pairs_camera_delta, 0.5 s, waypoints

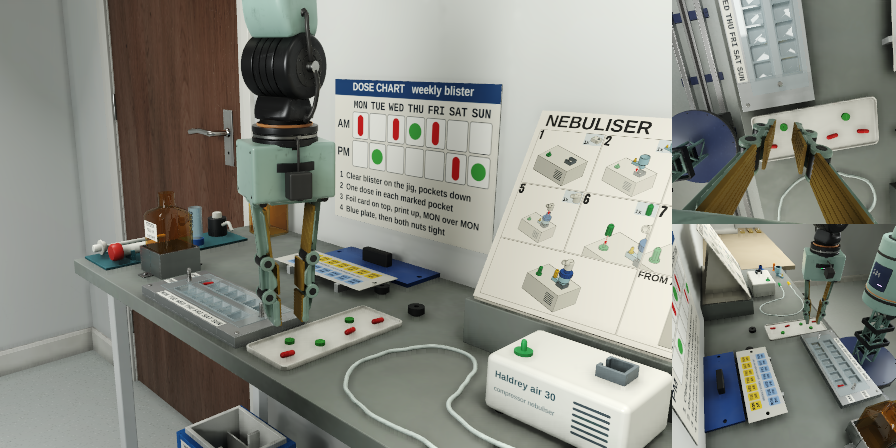R -70 118 942, 0 97 26, 91 -10 39, 29. Camera 408, 0 -97 -24

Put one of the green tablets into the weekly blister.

position x=+2 y=+18 z=+2 rotation rx=-0.8 ry=-2.6 rz=-0.8
